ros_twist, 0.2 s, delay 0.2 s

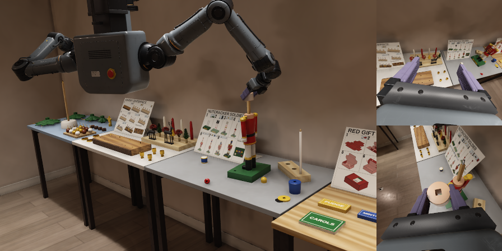R 306 -544 1230, 36 69 -63, 89 -46 1, 48. L 385 452 1428, 69 -55 -48, -62 -78 0, 94. Base. Camera -1369 -1187 1532, 84 49 -23, 49 -87 -7

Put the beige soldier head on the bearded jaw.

right_twist: {linear: {x: 0.054, y: 0.040, z: 0.051}, angular: {x: -0.02, y: 0.01, z: 0.47}}
right_gripper: {position: 0.038}
left_twist: {linear: {x: 0.000, y: 0.000, z: 0.000}, angular: {x: 0.00, y: 0.00, z: 0.00}}
left_gripper: {position: 0.094}
cmd_vel: {linear: {x: 0.000, y: 0.000}, angular: {z: 0.00}}
